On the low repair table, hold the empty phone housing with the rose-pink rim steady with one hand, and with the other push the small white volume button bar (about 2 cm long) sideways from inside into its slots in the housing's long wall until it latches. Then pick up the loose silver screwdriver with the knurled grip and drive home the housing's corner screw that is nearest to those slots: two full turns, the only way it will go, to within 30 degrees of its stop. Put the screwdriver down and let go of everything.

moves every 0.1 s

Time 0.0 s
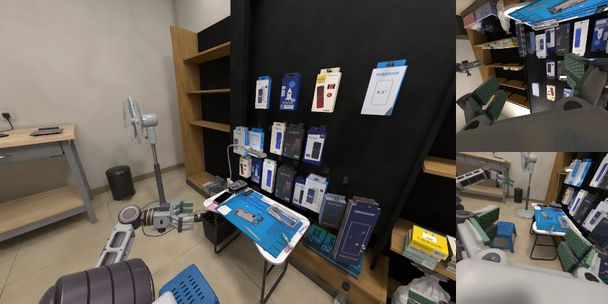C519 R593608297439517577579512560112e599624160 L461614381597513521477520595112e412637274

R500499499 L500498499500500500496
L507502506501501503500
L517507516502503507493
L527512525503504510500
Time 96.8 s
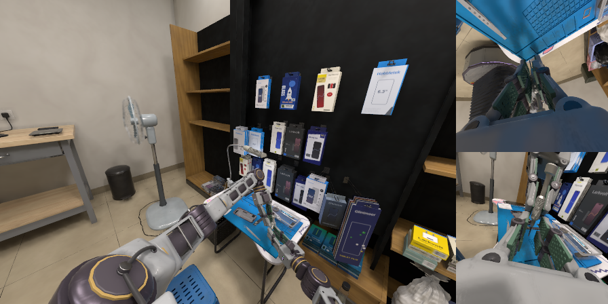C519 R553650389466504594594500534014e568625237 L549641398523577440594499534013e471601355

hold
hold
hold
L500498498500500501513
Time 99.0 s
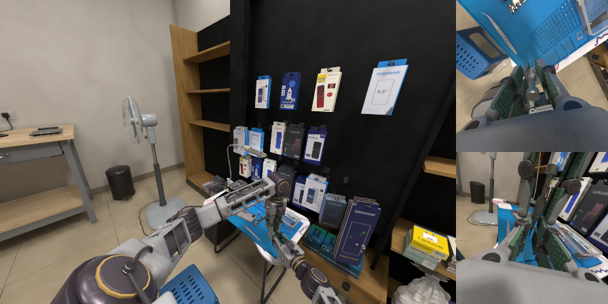C519 R553650390466504594594500534013e568625237 L551639391499600500594500534026e460604355

L500498501501500500500
L500498503501500500495
L500498502
hold
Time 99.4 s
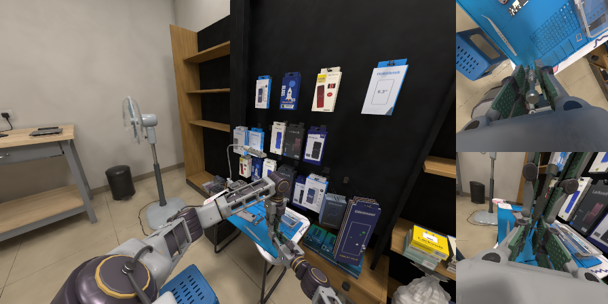C519 R553650390466504594594500534013e568625237 L551639393499600501594500534021e460603355

hold
L500498499501500500479
hold
hold
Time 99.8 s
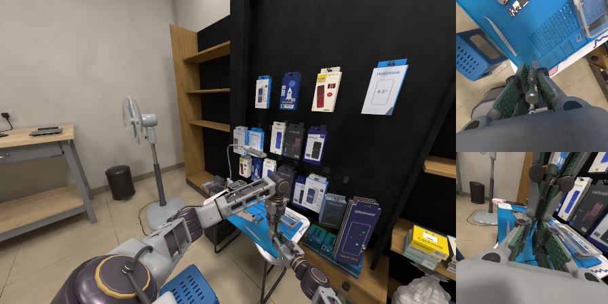C519 R553650390467504594594500533013e568625237 L551639393499600502594500534009e460603355

hold
hold
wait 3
R500498499500500500521
hold
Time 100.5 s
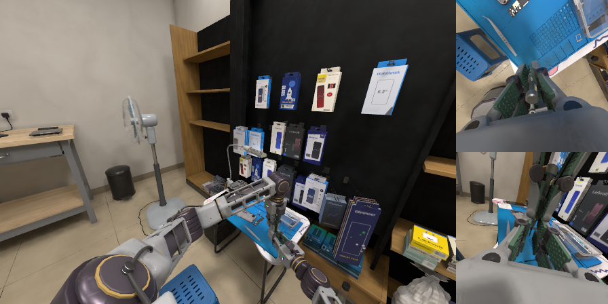C519 R553650390466504594594500534014e568625237 L551639393499600501594500534009e460603355

hold
hold
hold
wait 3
L496498507499504500500
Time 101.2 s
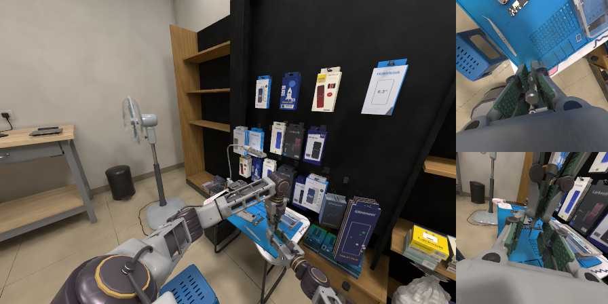C519 R553650390466504594594500534034e568625237 L551639393499600501594500534009e460603355

L489498521499510500500e497490505
L484498527499519500500e491481509
L483498523500528500500e486473512
L483499519500532500500e485473511
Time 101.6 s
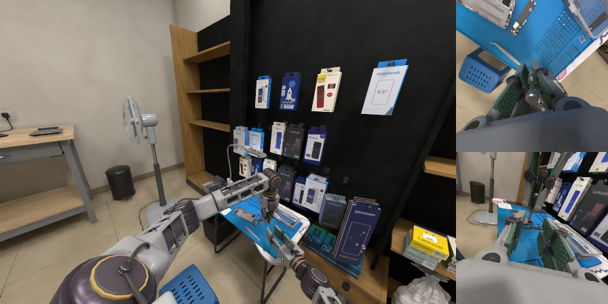C519 R553651390466504594594500534034e568625237 L546640403499600500600501506009e456596359

L483499519500533500500e488481507
L482500519500535499500
L483499518500534499500
L483500518500534500500
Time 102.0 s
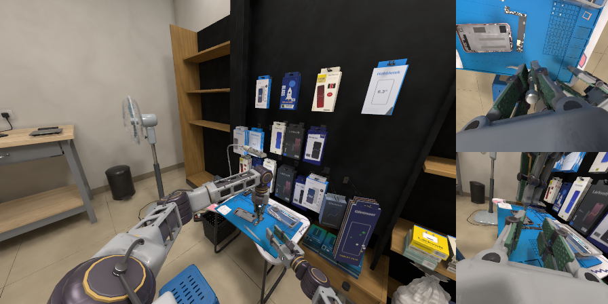C519 R553650390466504594594500534034e568625237 L538640411500600499590500456009e451590361

L484501519501534501500
L484502518501533500500
L484501518501533500500
L484501518501533500500
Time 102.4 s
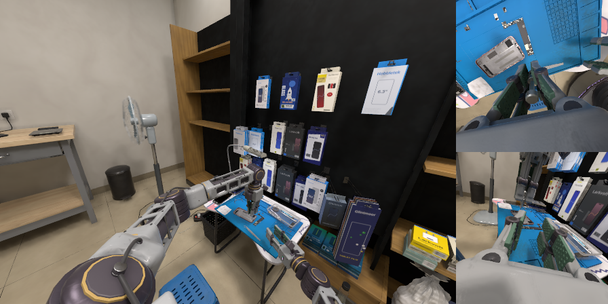C519 R553650390466504594594500534034e568625237 L531642420500600500557500418009e449588362

L484502518500534500500
L484502518500533500500
L483503518501533500500
L484503517501533500500e502494502
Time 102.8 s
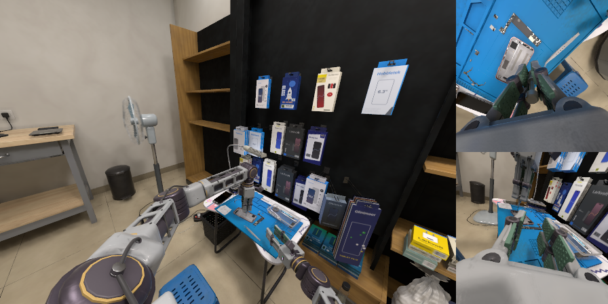C519 R553650389466504594594500534034e568625237 L524644429500600499509499400009e448586362

L484503517501532500500
L484503518501532500500
L484505518501532500500
L485504517501532500500
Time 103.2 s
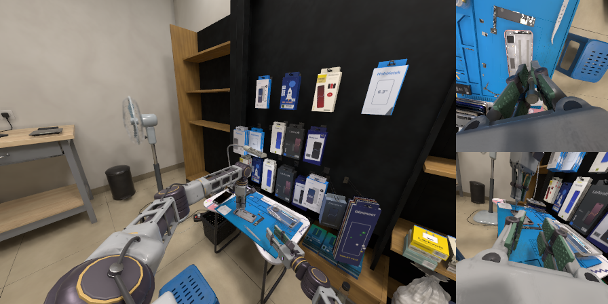C519 R553651389466504594594500534034e568625237 L518647437500600499461499408009e449585363

L486504515501529501500
L488503513501525501500
L492501508501517500500
L496499503
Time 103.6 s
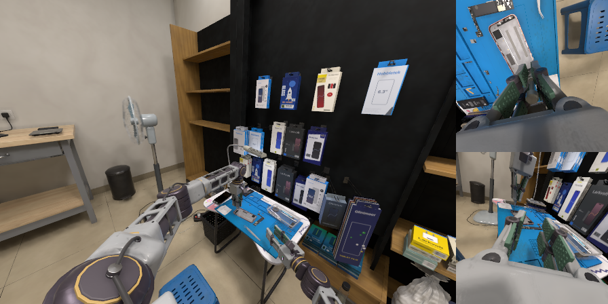C519 R553651389466504594594500534034e568625237 L513649443500600500430500428009e451584363

L499498500500502500500
hold
hold
hold
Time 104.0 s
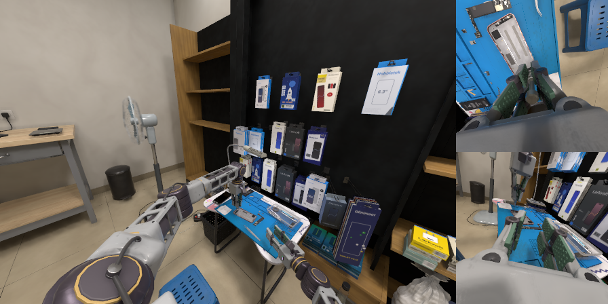C519 R553651389466504594594500534034e568625237 L513649443500600500429500430009e452584363

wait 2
L498498500500499500500
L496498501500498500500
L495499502500497500500
L495500502
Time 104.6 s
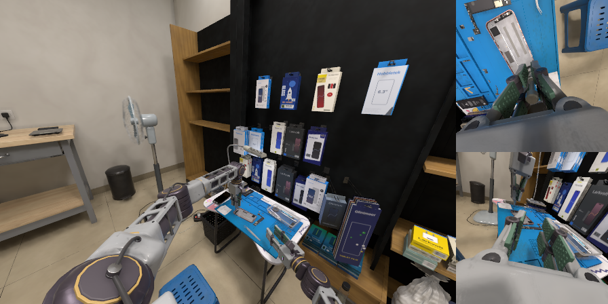C519 R553651389466504594594500534034e568625237 L511649444500600499431499428009e452584363

L497501501501498500500
L497501501501498500500
L497500500
L499500499500499500500
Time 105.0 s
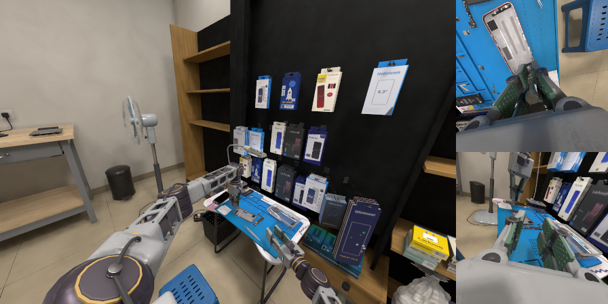C519 R553651389466504594594500534034e568625237 L510651445500600500433500426009e451584363

L500500499
L500500499
hold
L500499498
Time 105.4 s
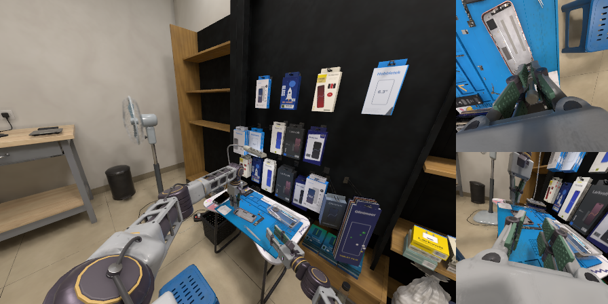C519 R553651389466504594594500534034e568625237 L510652445499600500433499426009e452585363

hold
hold
L500498499
L500499499
hold
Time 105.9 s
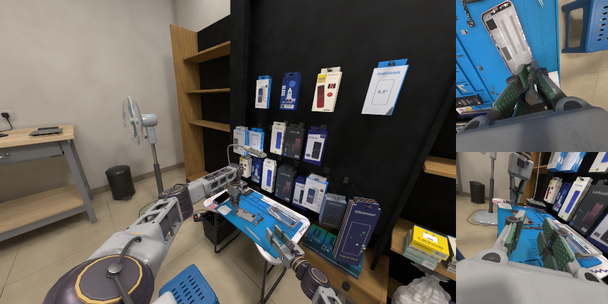C519 R553651389466504594594500534034e568625237 L510652445500600500433500426009e452585363

hold
L499499498
hold
L500498499
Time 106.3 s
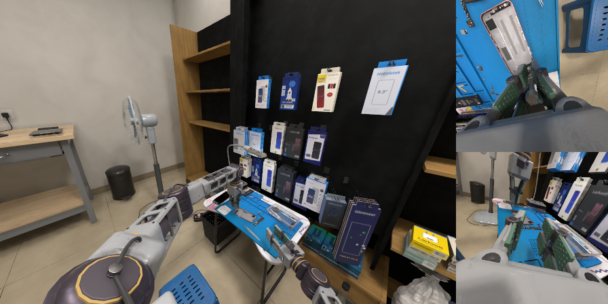C519 R553651389466504594594500534034e568625237 L510652445500600500433500426009e452585363

L500498499
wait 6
L500497498
hold
hold
hold
L501498499
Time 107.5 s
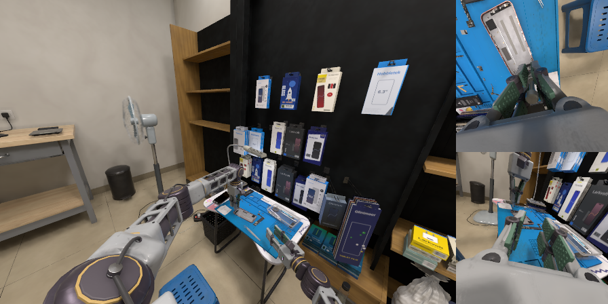C519 R553651389466504594594500534034e568625237 L510652445499600500433499426009e452585363

hold
L500498498
hold
L499499499
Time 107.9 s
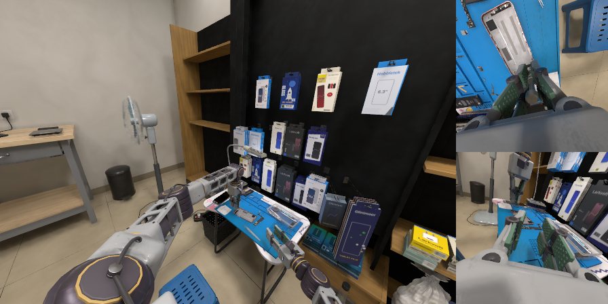C519 R553651389466504594594500534034e568625237 L510652445500600500433500426009e452585363

hold
hold
hold
L500500499
hold
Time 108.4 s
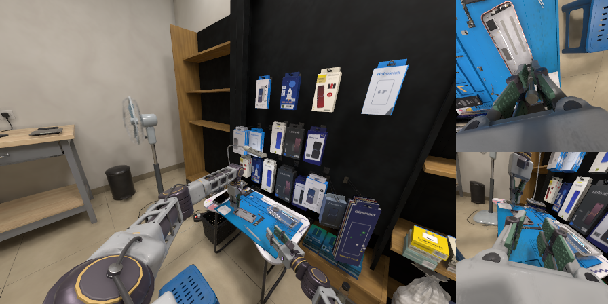C519 R553651390466504594594500534034e568625237 L510652445500600500433499426009e452585363

L500498499
hold
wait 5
L500499498
L500500498
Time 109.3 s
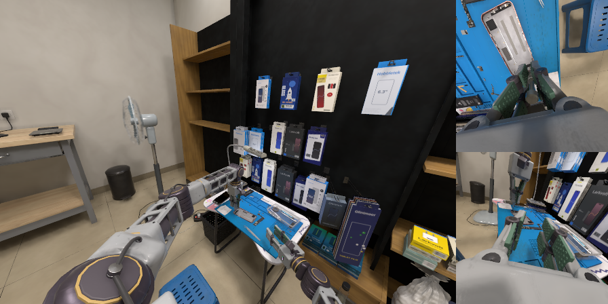C519 R553651389466504594594500534034e568625237 L510652445499600500433500426009e452585363

hold
L500500499500497500500
L500501499500486500500
L500501498500476500500
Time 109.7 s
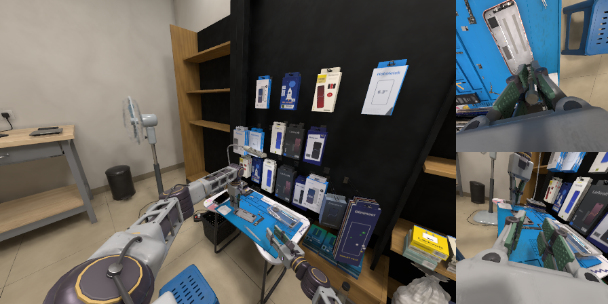C519 R553651390466504594594500534034e568625237 L510652446499600500440499420009e453585363

L500500498500473499500
L499500499500472499500
L500501499500472500500
L500500499500472500500
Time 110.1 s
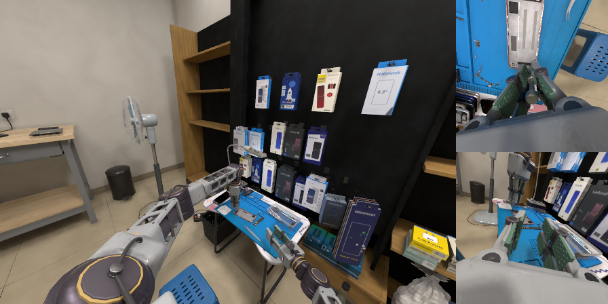C519 R553651390466504594594500534034e568625237 L510652445500600499478499402009e453586363

L500500498500472500500
L500500498500472500500
L500500499501472500500
L499500499500472500500
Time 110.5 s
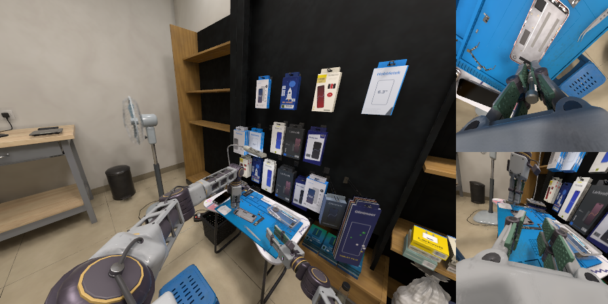C519 R553651390466504594594500534034e568625237 L510652445499600500520500402009e453587362

L499500499500471499500
L499501498500471500500
L500501498500472500500
L500501498500472500500
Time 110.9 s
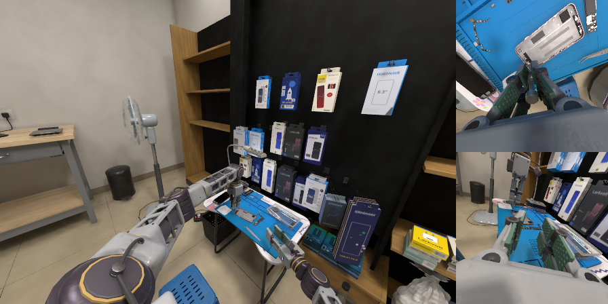C519 R553651390466504594594500534034e568625237 L510652446500600500559500419009e453588362

L500500499500472500500
L500500499500472500500
L500501499500471500500
L499501498501472500500
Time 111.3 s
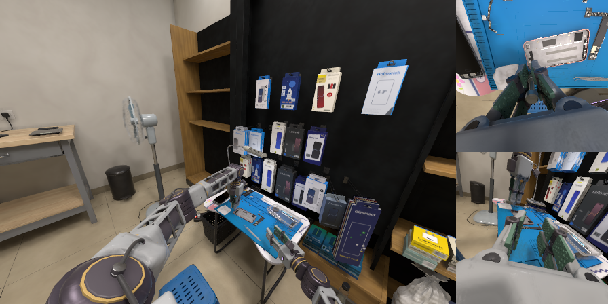C519 R553651390466504594594500534034e568625237 L510653446499600499587500451009e454589362

L499500498501472500500
L499500499500472499500
L500500499500472500500
L500501499500472500500
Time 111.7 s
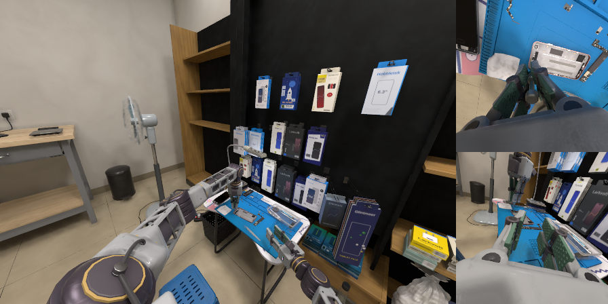C519 R553651390466504594594500534034e568625237 L510653445499600500600500491009e454590361

L500500499500471500500
L499500499500472499500
L499501499501472500500
L500501499501472500500
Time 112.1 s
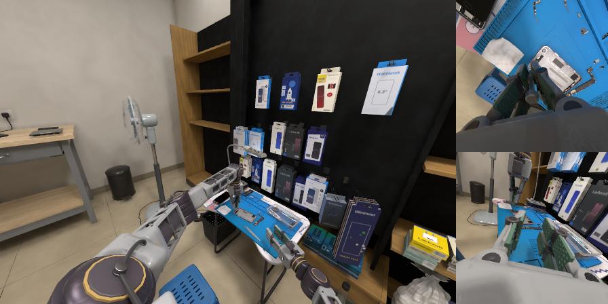C519 R553651390466504594594500534034e568625237 L510653446500600500594500533009e455591361

L500501498500472500500
L500501498500472499500
L500501499500472500500
L500501499500472500500
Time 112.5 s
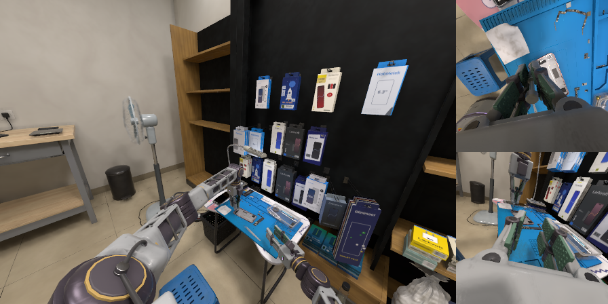C519 R553651390466504594594500534034e568625237 L510653446500600499572501569009e455592361

L500501499501471500500
L500500499501471499500
L500500499501472499500
L500501498500472500500
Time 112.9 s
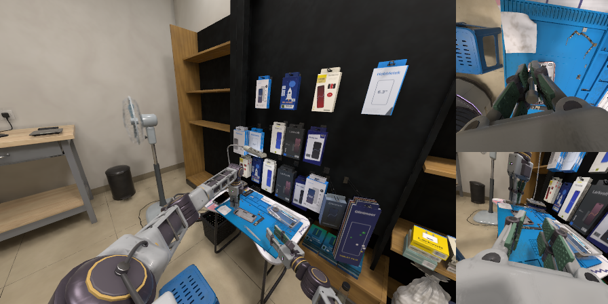C519 R553651390466504594594500534034e568625237 L510653446500600500542500591009e456593360

L500501498500472500500
L500501499500472500500
L500501499500472499500
L500501499501472499500
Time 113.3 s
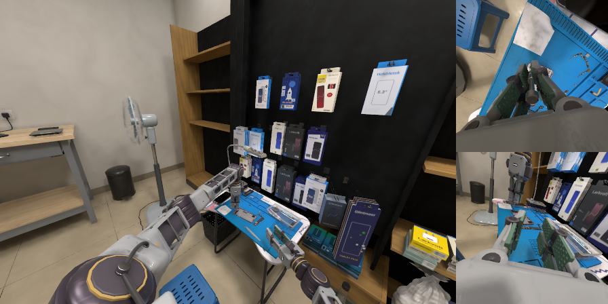C519 R553651390466504594594500534034e568625237 L510653446500600499496501600009e457594360

L500501498501472500500
L499501499500471500500
L499501499500471499500
L499501499500478500500
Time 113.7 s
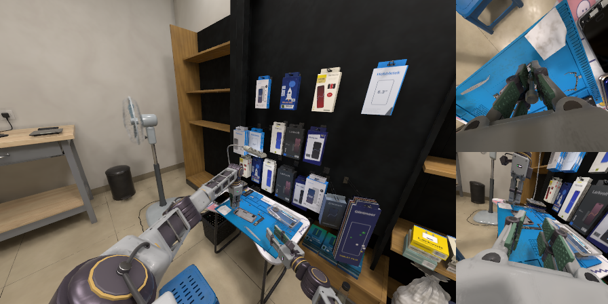C519 R553651390466504594594500534034e568625237 L510653446500600499459501591009e457595359

L500501498501489500500
hold
L500501499500499500500
L500501499
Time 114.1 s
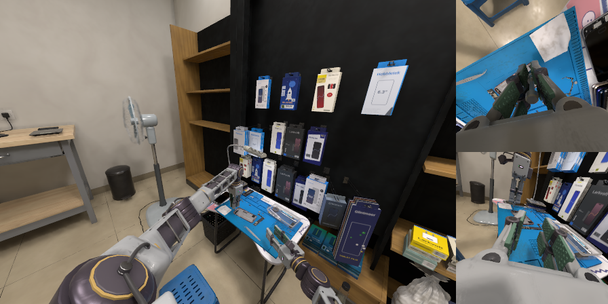C519 R553651390466504594594500534034e568625237 L510653446500600500446500584009e458596359

hold
L500500498
L499498498
L500496498500508500500
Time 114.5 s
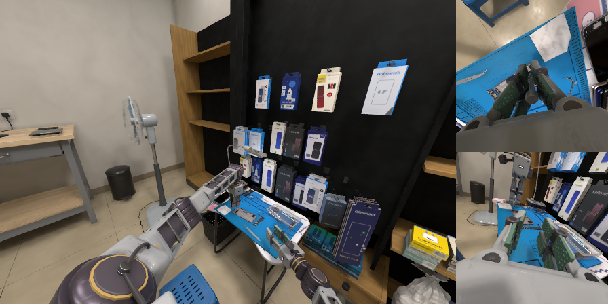C519 R553651390466504594594500534034e568625237 L510653445500600500446500584009e457596359

L500495498500525500500
L501494498500537500500
L500495498500541500500
L500496498500542500500
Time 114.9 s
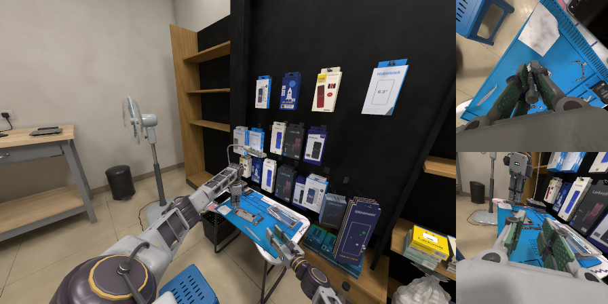C519 R553651389466504594594500534034e568625237 L510652445500600500492500600009e456595359

L500497498500541500500
L500498498501541501500e500494503
L500498498501541501500
L500498498500541500500
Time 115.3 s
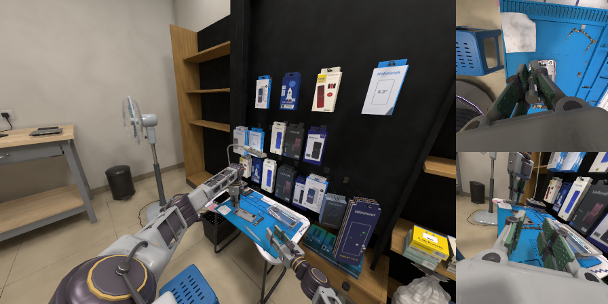C519 R553651389466504594594500534034e568625237 L510652445499600500552500586009e455593360

L500498498499541500500
L500498498500542500500
L500497498500542500500
L500498498500542500500
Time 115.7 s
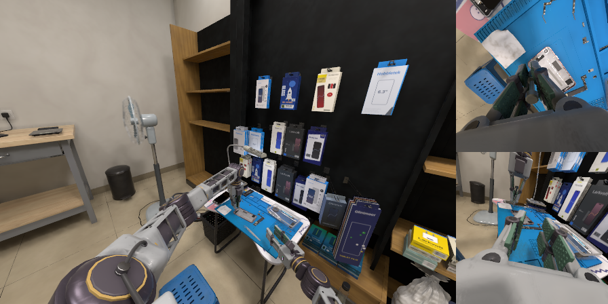C519 R553651389466504594594500534034e568625237 L511652444500600500593500538009e454592360

L501498498500541500500
L501498497500542501500
L500498497500542501500
L500498498500542500500
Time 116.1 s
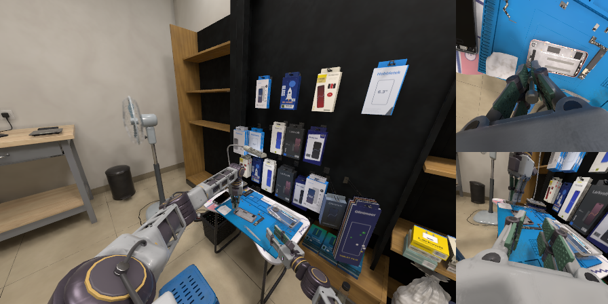C519 R553651389466504594594500534034e568625237 L511652444499600500597500476009e454591361

L500498498500541500500e501494502
L500497498500541500500
L500496498501541500500
L500498498500541500500
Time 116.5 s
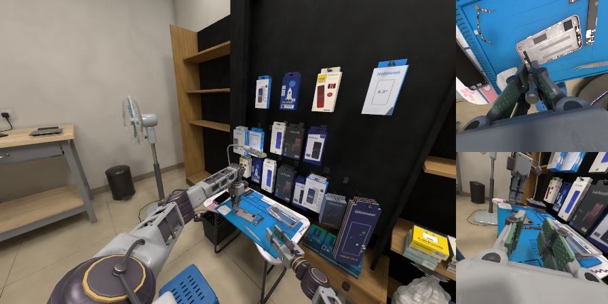C519 R553651389466504594594500534034e568625237 L511651444500600500564500423009e452590361

L500499498500541500500
L501498498500542500500
L501497498500542500500
L500497498500542500500
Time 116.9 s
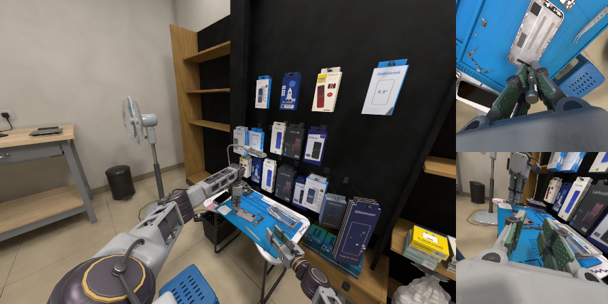C519 R553651389466504594594500534034e568625237 L511652444500600500513500401009e452589361

L500498498500541500500
L500498498501541500500
L500497498501541500500
L500497498500541500500
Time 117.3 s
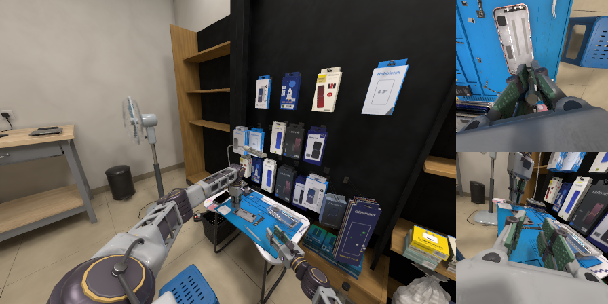C519 R553651389466504594594500534034e568625237 L511652443500600500446500416009e451589361

L500498498500541500500
L500498498500529500500e503496502
L500498498500512500500
hold
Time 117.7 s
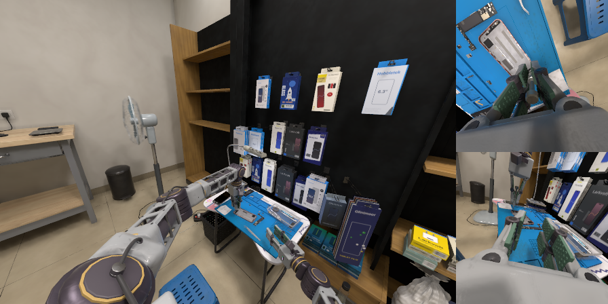C519 R553650389466504594594500534034e568625237 L512651443500600500416500446009e451587362

hold
hold
L499498500
L498498502
L497497504
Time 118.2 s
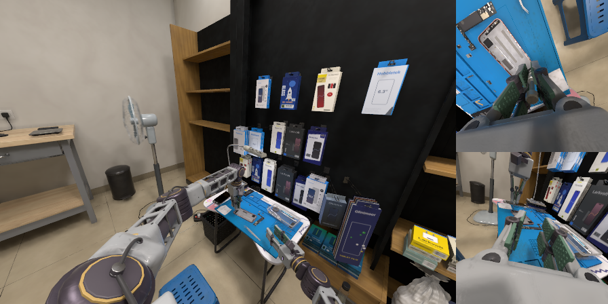C519 R553650389466504594594500534034e568625237 L511652444500600499416500446009e451587362

L497497504
L498498503
hold
L499498499
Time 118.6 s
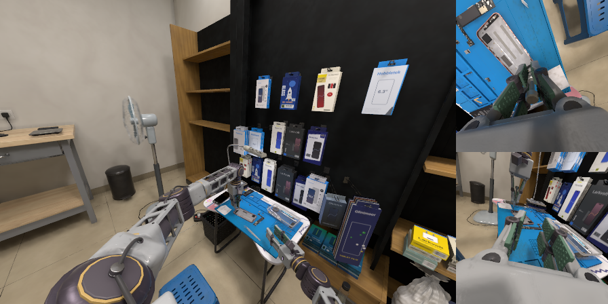C519 R553650389466504594594500534034e568625237 L511652445500600499416500446009e453587362

L499499499
hold
hold
hold
L499499499
